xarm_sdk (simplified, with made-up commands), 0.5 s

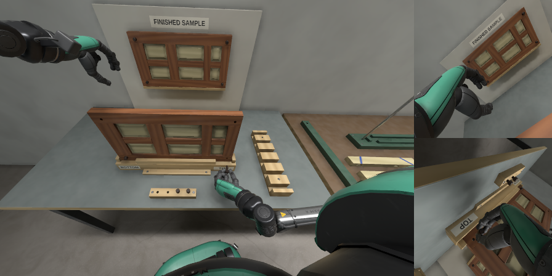R 357 -202 837, 87 -43 -23, 32 86 -39, 7, tips 15 35 125, 24 57 126, 6 58 125, -10 43 57, -22 41 52. L 626 117 1145, 38 -20 -90, -80 41 -43, 42, tips 15 -18 124, 23 -75 125, 6 -75 125, -10 -40 66, -22 -39 60. Base. Head -18 41. Camera 122 -26 1324, 65 -23 -72, -31 -95 3
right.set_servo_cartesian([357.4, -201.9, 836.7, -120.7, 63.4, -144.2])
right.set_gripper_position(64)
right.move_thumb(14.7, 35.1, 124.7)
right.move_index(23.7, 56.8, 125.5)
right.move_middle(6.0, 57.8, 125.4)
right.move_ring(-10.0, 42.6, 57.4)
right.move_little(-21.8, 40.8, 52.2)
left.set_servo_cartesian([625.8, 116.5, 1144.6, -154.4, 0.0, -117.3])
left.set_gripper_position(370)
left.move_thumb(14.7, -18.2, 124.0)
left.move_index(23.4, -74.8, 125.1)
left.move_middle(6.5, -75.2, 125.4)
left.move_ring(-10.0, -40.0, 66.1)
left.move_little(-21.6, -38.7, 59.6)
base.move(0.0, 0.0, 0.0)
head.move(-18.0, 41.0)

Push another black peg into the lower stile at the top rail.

right.set_servo_cartesian([373.5, -214.7, 837.0, -111.9, 63.6, -132.1])
right.set_gripper_position(0)
right.move_thumb(15.7, 43.1, 121.7)
right.move_index(22.7, 52.3, 123.9)
right.move_middle(5.8, 54.9, 124.4)
right.move_ring(-10.0, 42.8, 57.3)
right.move_little(-21.4, 40.8, 52.1)
left.set_servo_cartesian([625.8, 116.8, 1144.6, -154.4, 0.0, -117.3])
left.move_thumb(14.8, -18.6, 123.9)
left.move_index(23.4, -75.5, 125.0)
left.move_ring(-10.0, -40.0, 65.9)
left.move_little(-21.4, -38.6, 59.6)
